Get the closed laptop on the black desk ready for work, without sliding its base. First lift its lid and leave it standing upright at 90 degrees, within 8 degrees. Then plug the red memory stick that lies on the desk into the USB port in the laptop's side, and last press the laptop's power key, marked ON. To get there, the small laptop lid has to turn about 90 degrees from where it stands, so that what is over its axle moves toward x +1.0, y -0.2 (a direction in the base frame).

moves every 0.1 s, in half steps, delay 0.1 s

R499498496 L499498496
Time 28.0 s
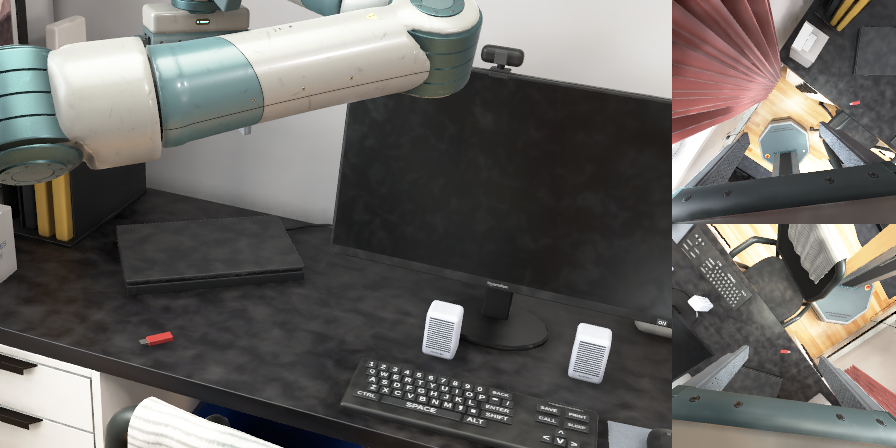C526 R462610540500600500410500456128e531560493 L346600533500600500590500544128e282517479

R498502501502502503500
R497510510507506510500
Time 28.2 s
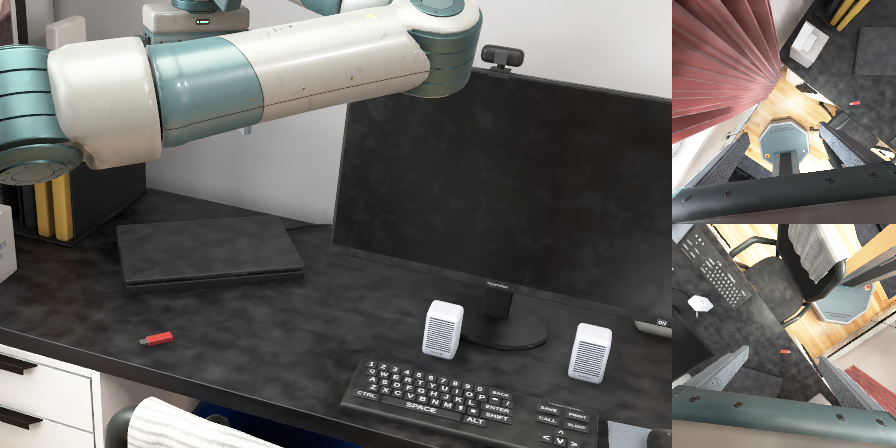C526 R462611540500600500410499456128e531560493 L346600533500600500590500544128e282517479

R495522524512512516500
R495534534516518525500
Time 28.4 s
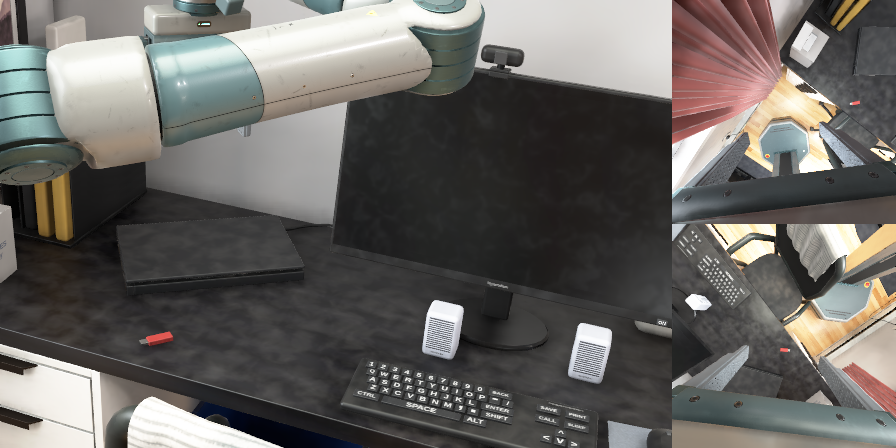C526 R461612541496600502409497459128e532557490 L346600533500600500590500544128e282517479

R493540540518524531500
R494542545521526534500
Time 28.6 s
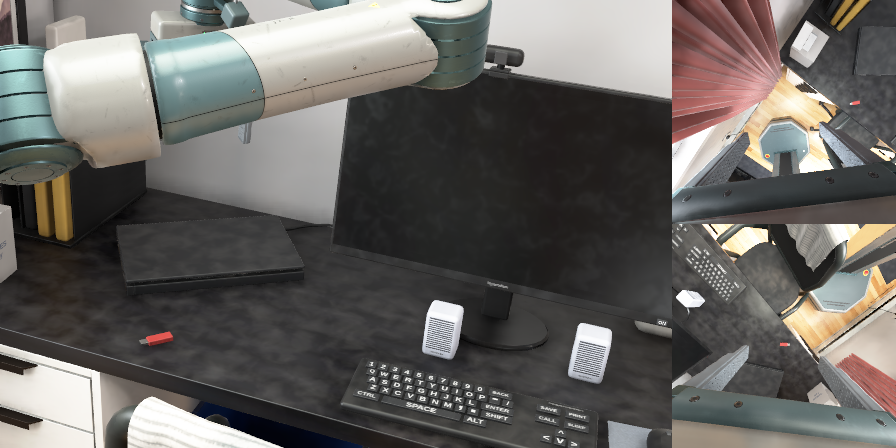C526 R461616544488599507407492464128e533554485 L346600533500600500590500544128e282517479

R495542546520528537500
R495544546519528538500
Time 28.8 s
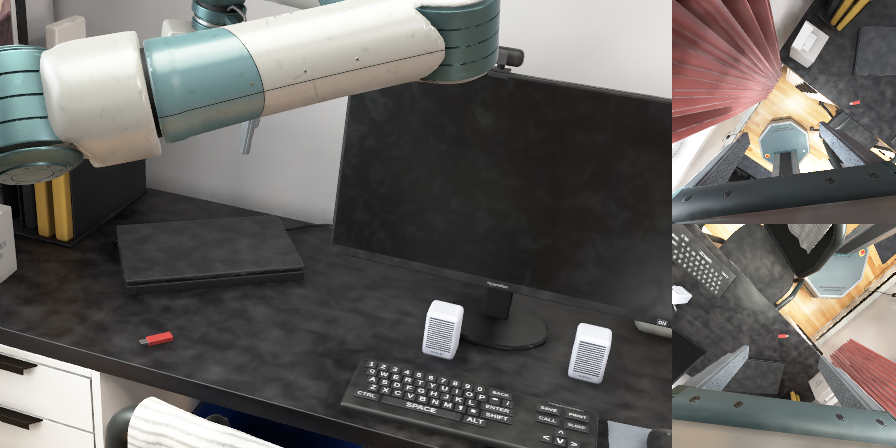C526 R460619548480597513406484470128e534552479 L346600533500600500590500544128e282517479

R496544548517528540500
R496544548516528538500
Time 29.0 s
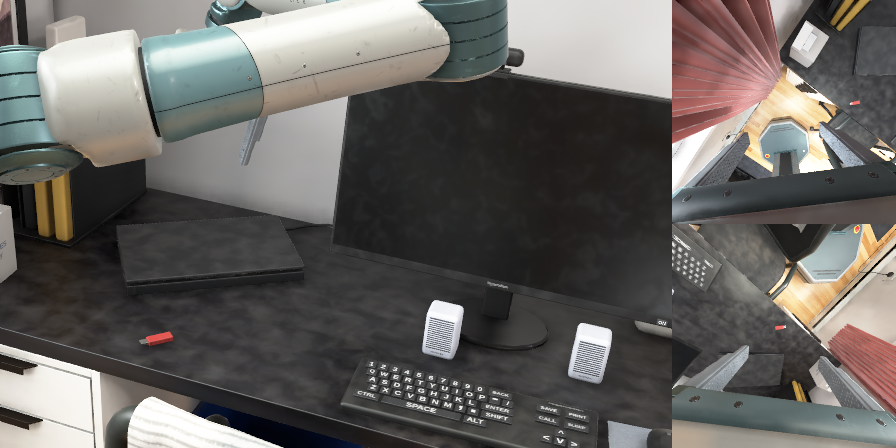C526 R460623552470594519406475477128e535551475 L346600533500600500590500544128e282517479

R496542548513530538500
R496544548512530539500
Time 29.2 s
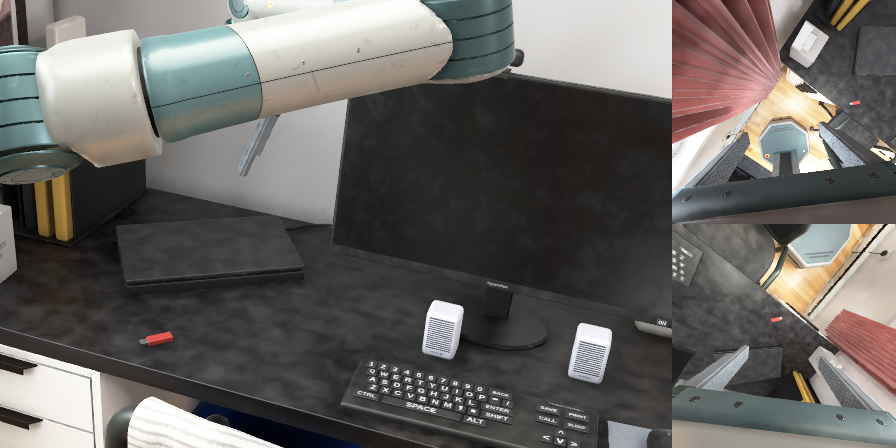C526 R459627556463589525408466483128e536551473 L346600533500600500590500544128e282517479

R496544548509530538500
R497546550509532538500
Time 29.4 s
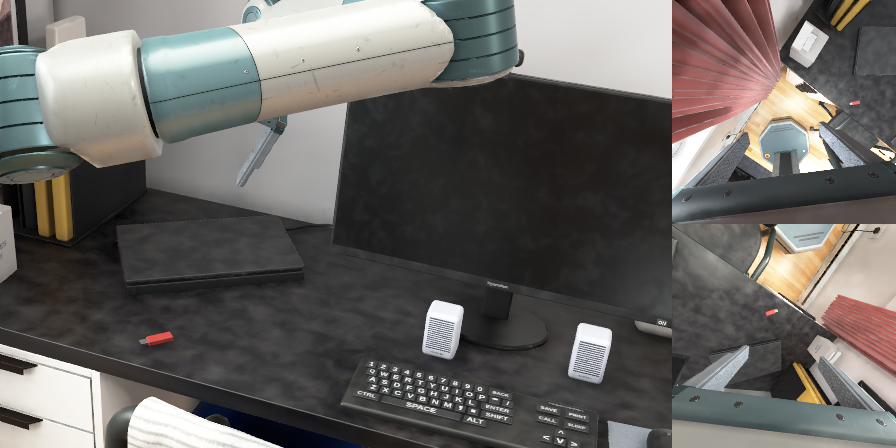C526 R459631560455584530411456490128e536552472 L346600533500600500590500544128e282517479

R497546550506532538500
R498548551505532536500
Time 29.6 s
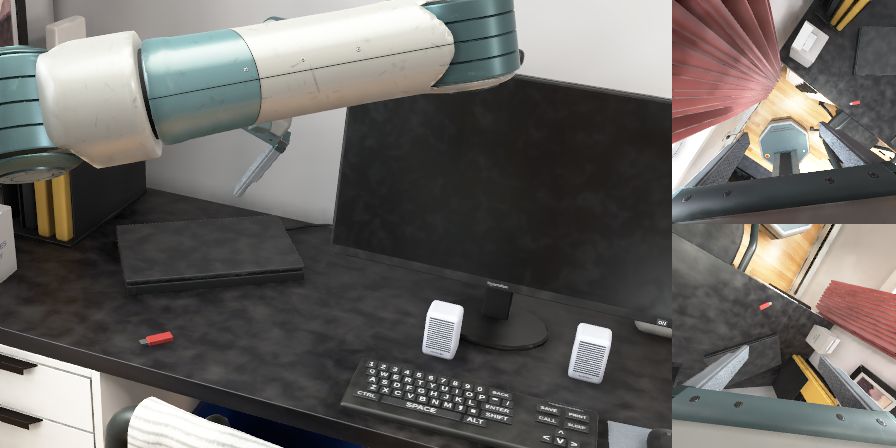C526 R459635565449579536415447497128e536554472 L346600533500600500590500544128e282517479

R501548552504534535500
R501552552501534534500
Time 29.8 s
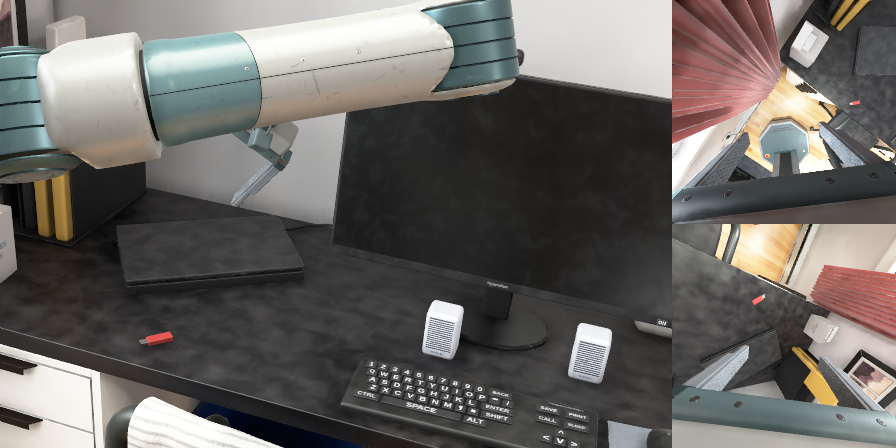C526 R459639569445573541421439504128e536557474 L346600533500600500590500544128e282517479

R502554553500536533500
R504556555498536531500
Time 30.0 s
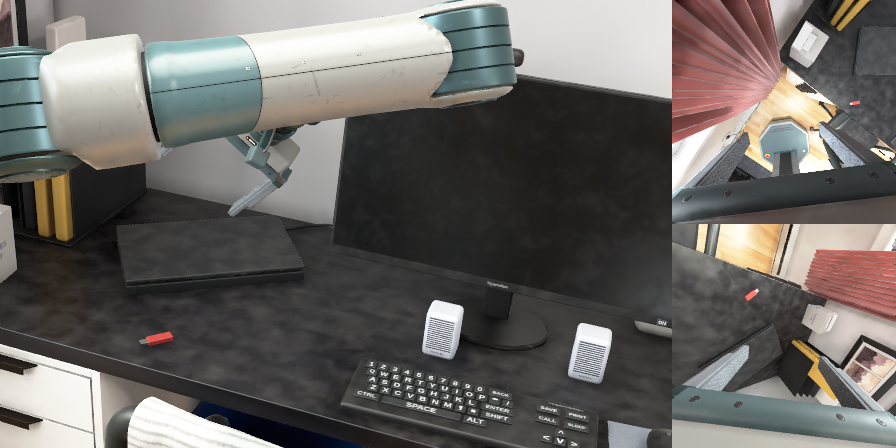C526 R459643573442568546428431511128e536560476 L346600533500600500590500544128e282517479

R504560555497538530500
R505562556496540528500
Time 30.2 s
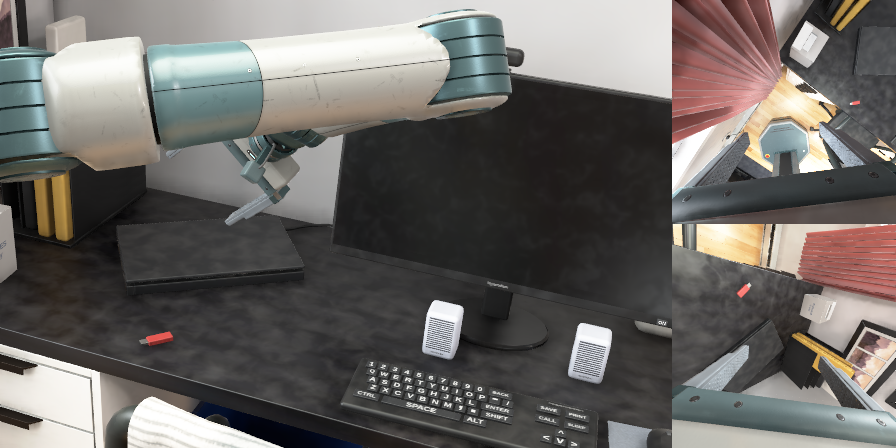C526 R459648578442563551436426519128e536564479 L346600533500600500590500544128e282517479

R506564561496542525500
R506566561498542524500
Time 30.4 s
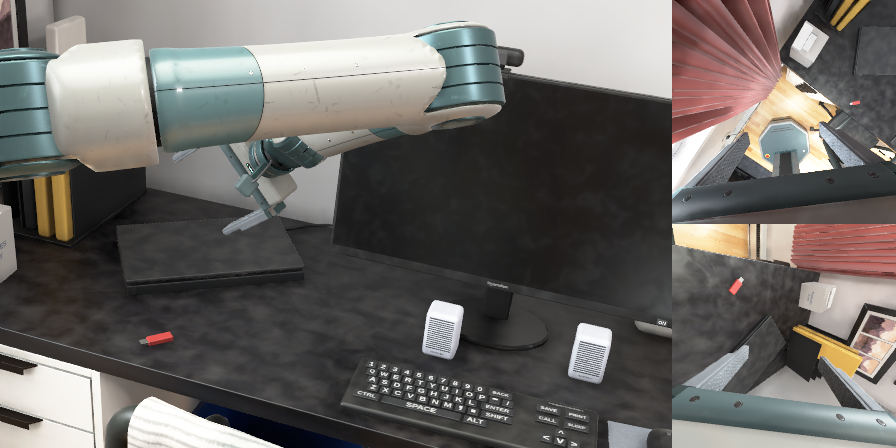C526 R459653583443559557445421527128e535567483 L346600533500600500590500544128e282517479

R507570562497544522500
R508574564497546520500
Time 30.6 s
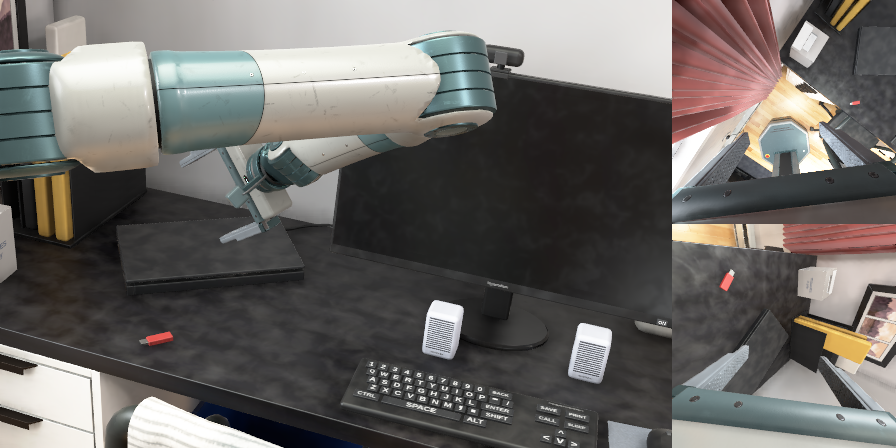C526 R460659588446556563454418533128e534572487 L346600533500600500590500544128e282517479

R509578566496546515500
R511582564497548512500
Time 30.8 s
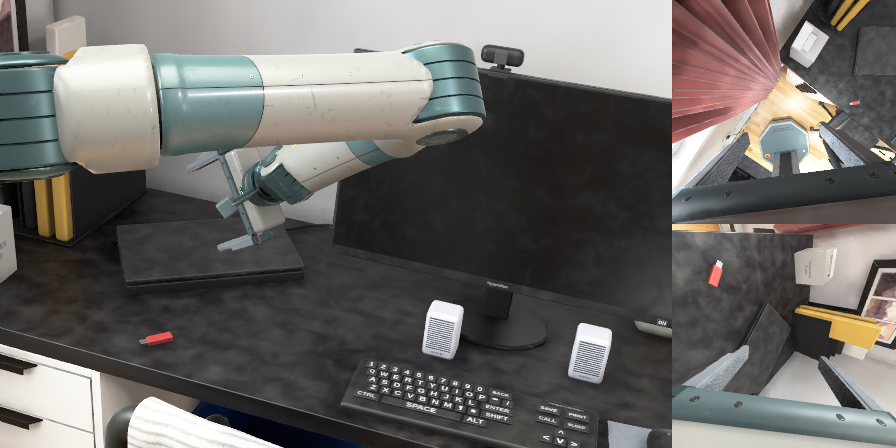C526 R460665594452554569463416540128e532575493 L346600533500600500590500544128e282517479

R510582563498546511500
R510580557502544509500
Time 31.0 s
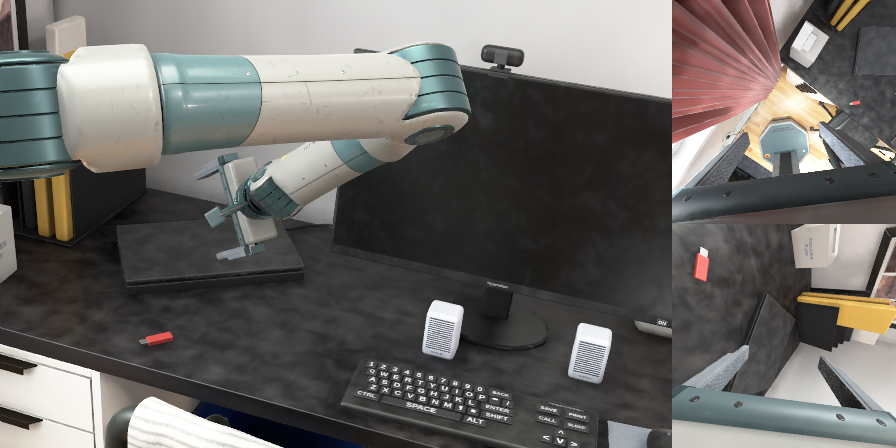C526 R461672599459553574471416545128e528578500 L346600533500600500590500544128e282517479

R508574551503540508500
R505566544504534505500
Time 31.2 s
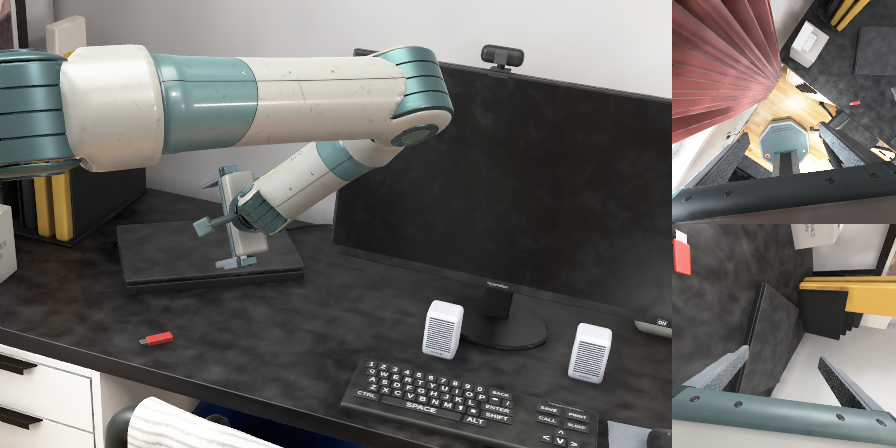C526 R462678604466552579478415547128e524581507 L346600533500600500590500544128e282517479

R502556536504526505500
R500548527503518500500
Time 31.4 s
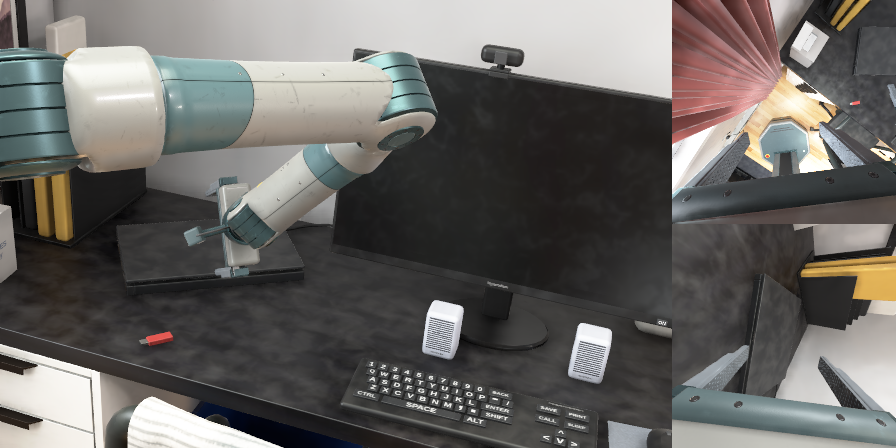C526 R462683607472551582484414548128e521585512 L346600533500600500590500544128e282517479

R499534518
R499520508500504500500
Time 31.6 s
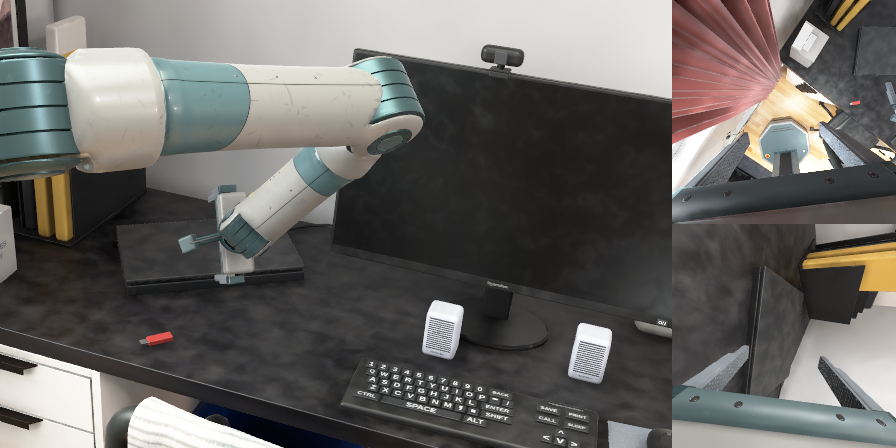C526 R462687609475550583486414548128e518588515 L346600533500600500590500544128e282517479

hold
R499500498
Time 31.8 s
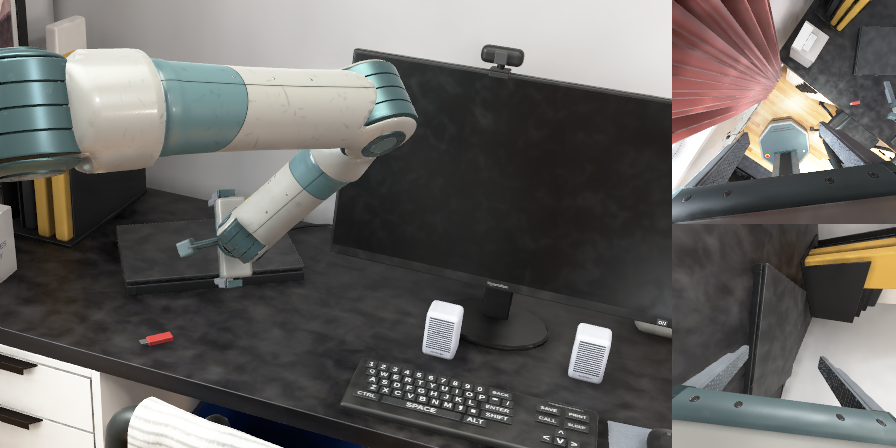C526 R462688610476550583486414548128e517588516 L346600533500600500590500544128e282517479

hold
hold
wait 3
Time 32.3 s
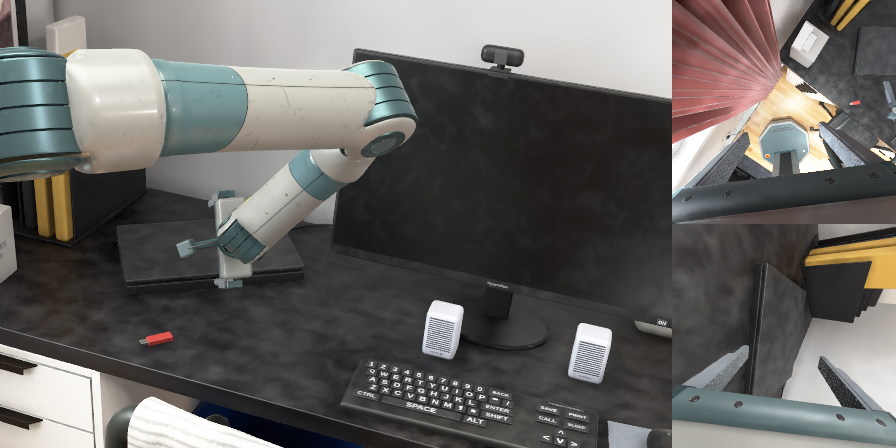C526 R462688610475550583486414548128e517588516 L346600533500600500590500544128e282517479

R499494496
hold
R499494496
hold
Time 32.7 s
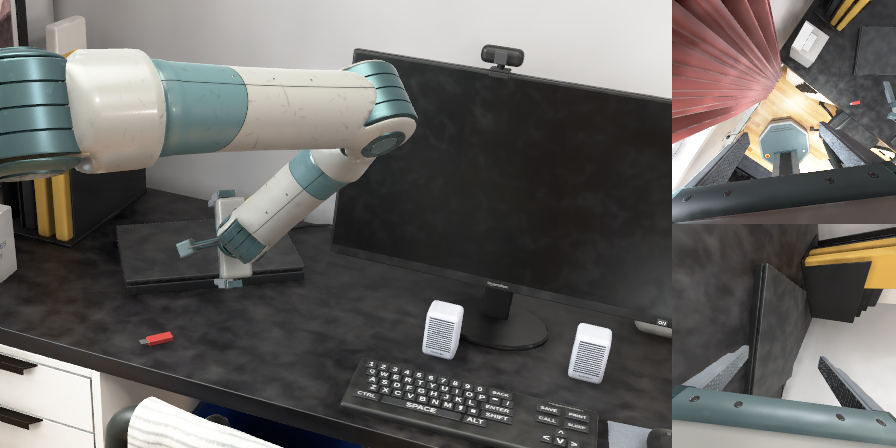C526 R462688610476550583486414548128e517588515 L346600533500600500590500544128e282517479

hold
R496506511
R492516523
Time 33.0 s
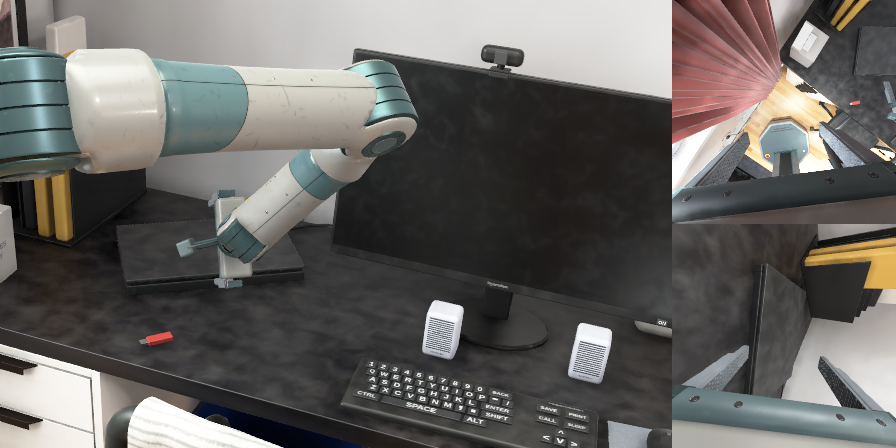C526 R462688610476550583486414548128e517588516 L346600533500600500590500544128e282517479

R490524533
R491524534
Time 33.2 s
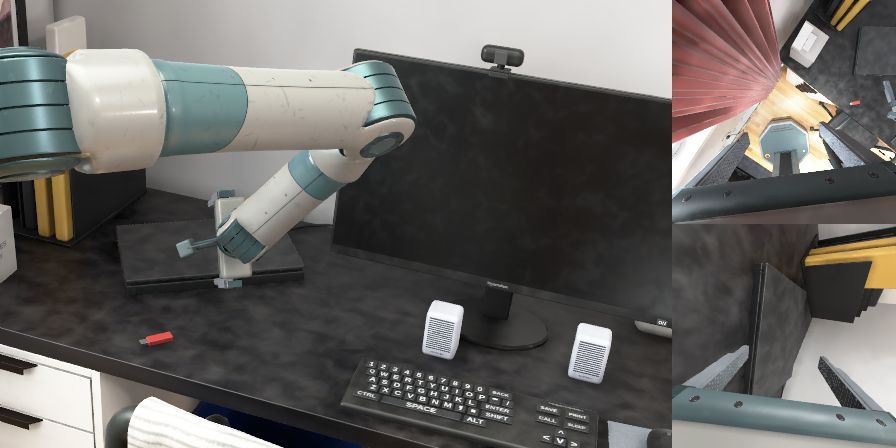C526 R462689612475550583486414548128e515590518 L346600533500600500590500544128e282517479

R492514529
R492504523
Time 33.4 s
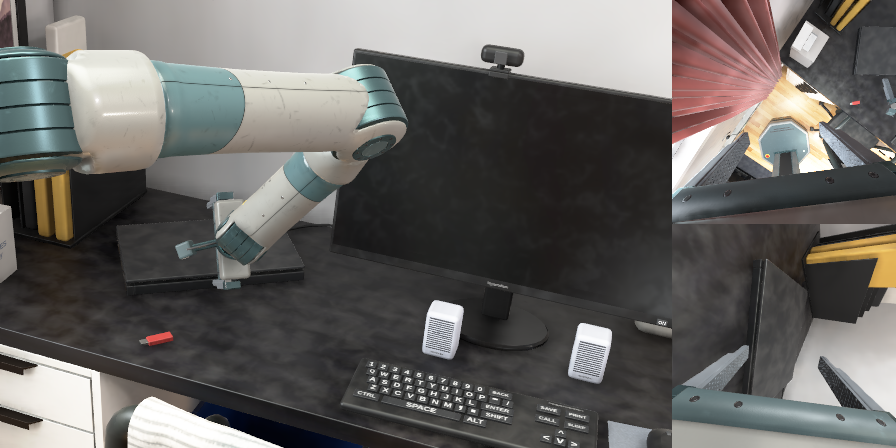C526 R461692615475550583486414548128e513592520 L346600533500600500590500544128e282517479

R494494515
R496488511
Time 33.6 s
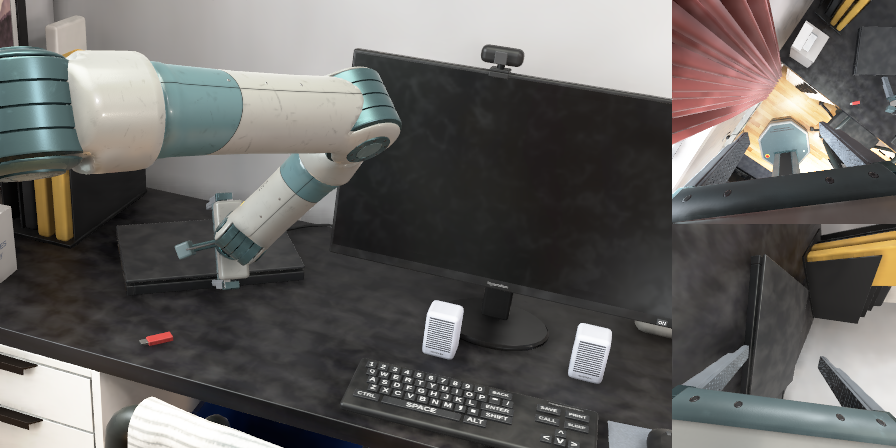C526 R460692617475550583486414548128e513592520 L346600533500600500590500544128e282517479

R498486507
R496482505
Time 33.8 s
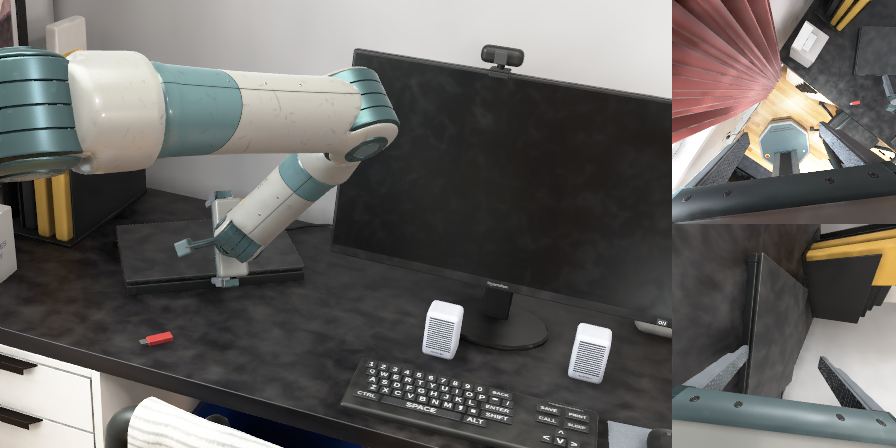C526 R460692618475550583486414548128e513592521 L346600533500600500590500544128e282517479

R498474504
R496466505
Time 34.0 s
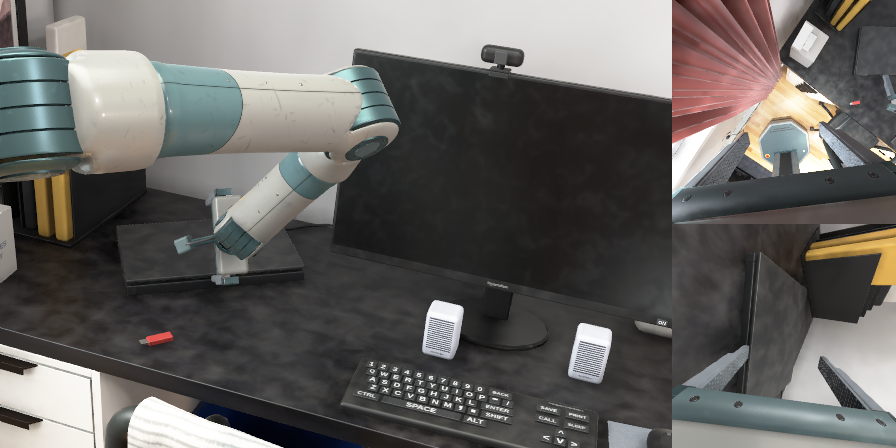C526 R460691618475551582486414549128e513591520 L346600533500600500590500544128e282517479

R496458505
R497460502
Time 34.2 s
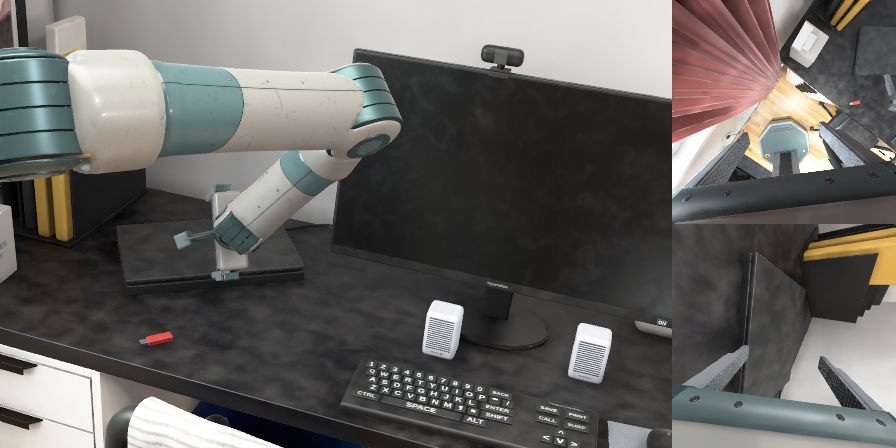C526 R460688619476551583486414549128e514590520 L346600533500600500590500544128e282517479

R497468500
hold
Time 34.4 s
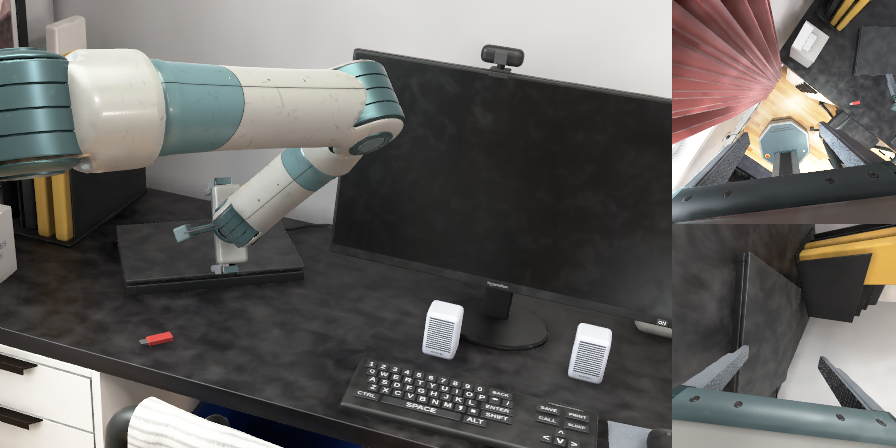C526 R459685619475551583486414549128e515588519 L346600533500600500590500544128e282517479

R500490497
L499498498
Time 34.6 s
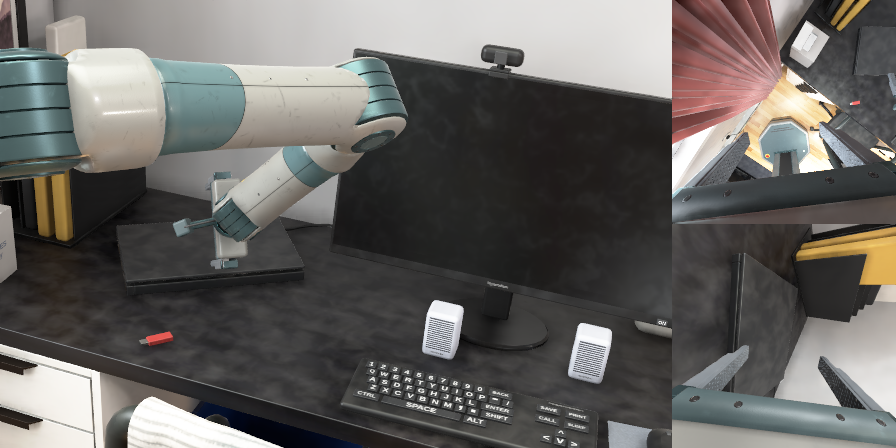C526 R460684619476551583486414549128e515588519 L346600533500600500590500544128e282517479

hold
hold
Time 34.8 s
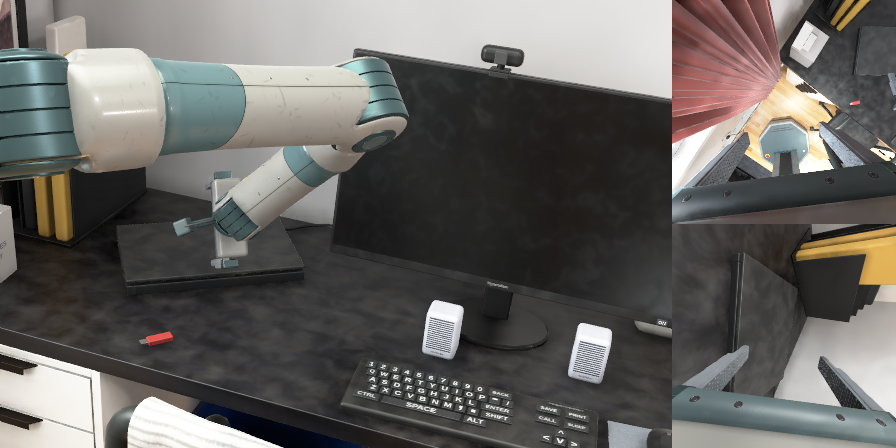C526 R460684619476551583486414548128e515588519 L346600533500600500590500544128e282517479

R503500480
R508504464
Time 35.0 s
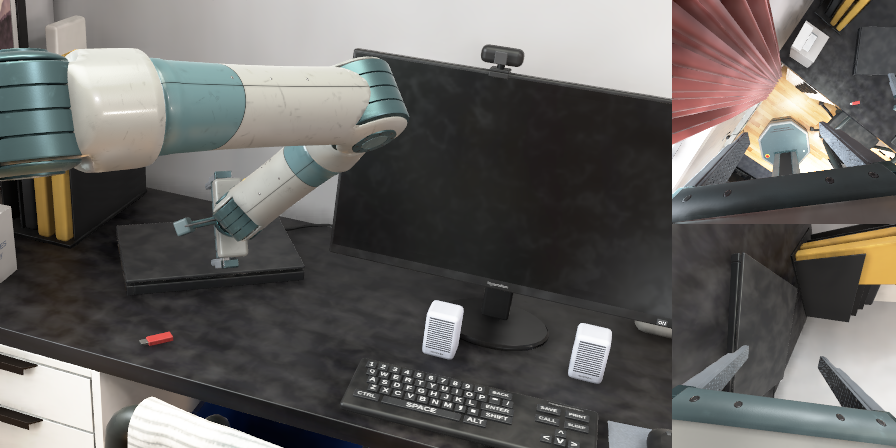C526 R460684619475550583486414548128e515588518 L346600533500600500590500544128e282517479

R510522457
R509538466e494514505
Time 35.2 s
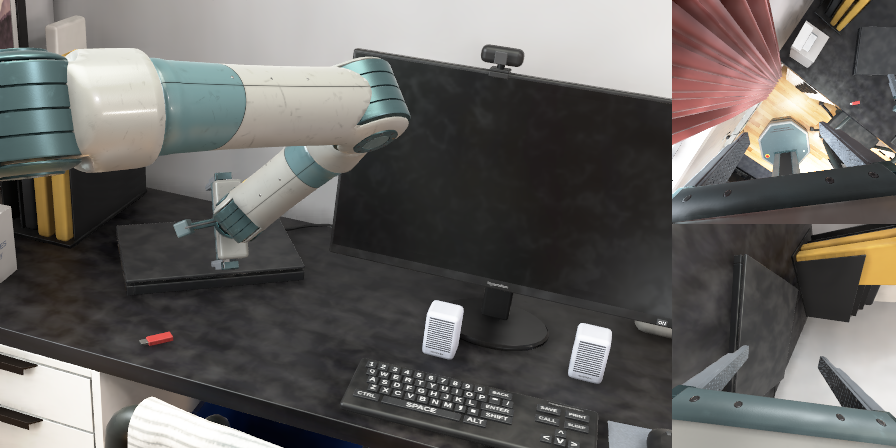C526 R461684617476550583486414548128e516588517 L346600533500600500590500544128e282517479

R500546487e478522521
R496542508
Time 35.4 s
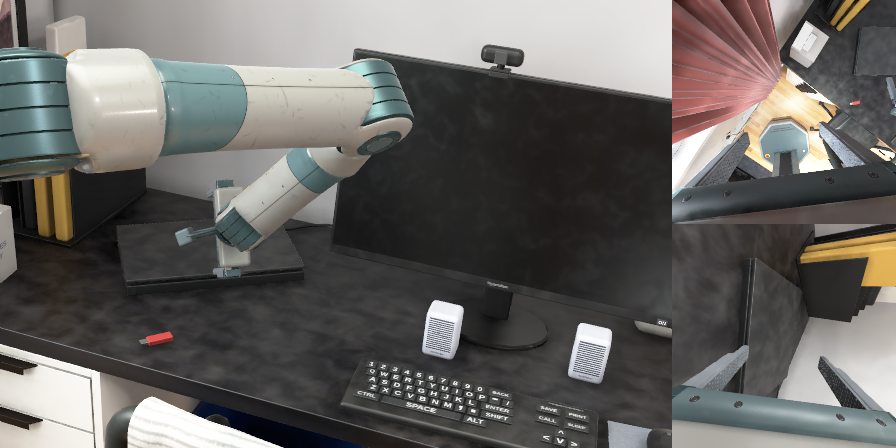C526 R461688614476550583486414548128e515589518 L346600533500600500590500544128e282517479

R491528522
R492516523
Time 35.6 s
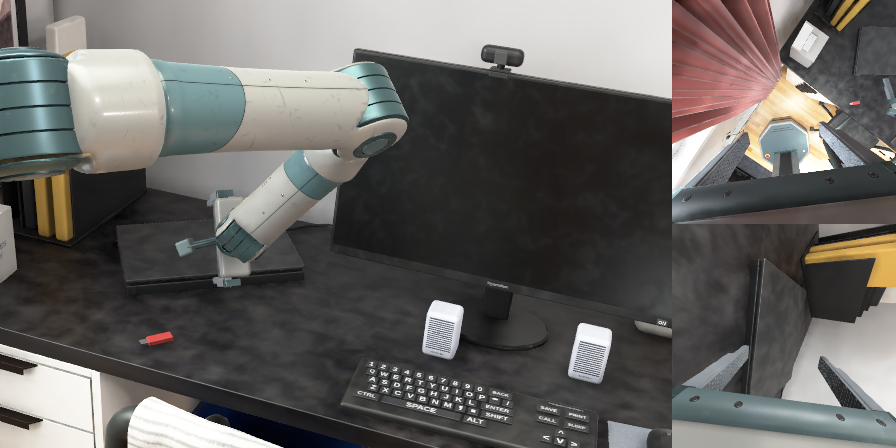C526 R461691615475550583486414548128e513591520 L346600533500600500590500544128e282517479

R493504518
R495496514
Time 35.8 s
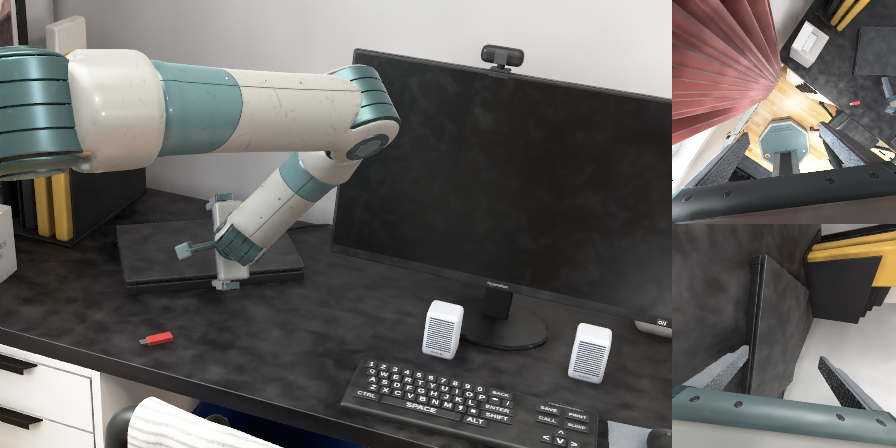C526 R460693617475550583486414548128e512592521 L346600533500600500590500544128e282517479

R494492509
R496488508
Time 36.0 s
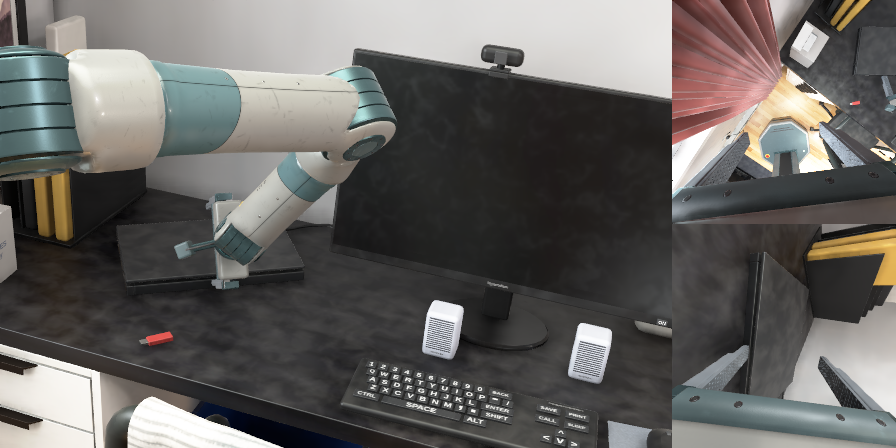C526 R460693618475550583486414548128e512592522 L346600533500600500590500544128e282517479

R498484507
R498478507
